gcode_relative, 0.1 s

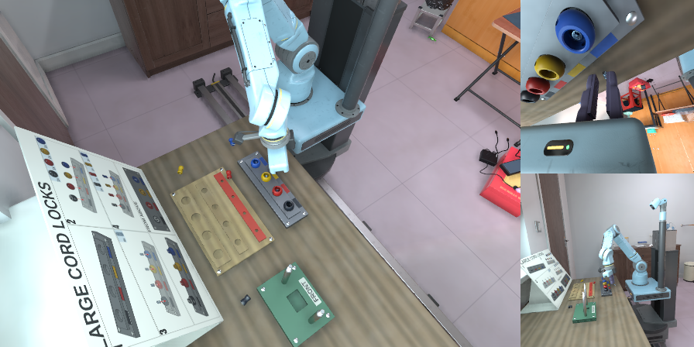R 362 325 26, -17 11 -98, -51 -86 -1, 13. Base. Camera 682 671 695, -32 -43 -85, -83 55 4

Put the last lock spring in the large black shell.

G91 G1 X-0.6 Y0.6 Z-3.4
